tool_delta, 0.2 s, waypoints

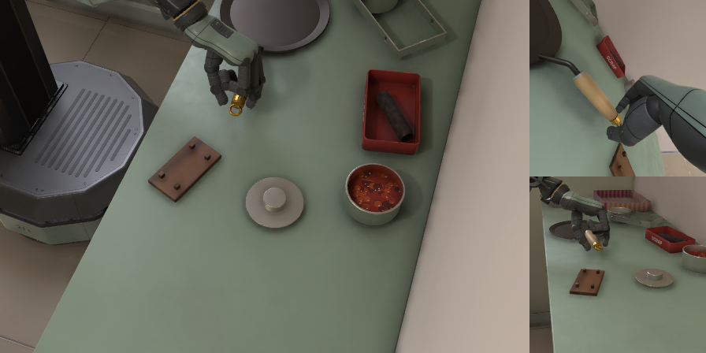R -50 1068 836, 3 89 -45, 95 -16 -25, 20, tips 20 29 148, 20 83 150, 8 52 89, -13 48 80. Camera 1122, 0 85 53, 100 0 0

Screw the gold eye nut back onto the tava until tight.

R500499502477501511499t500500500i500500500m500500500r500500500
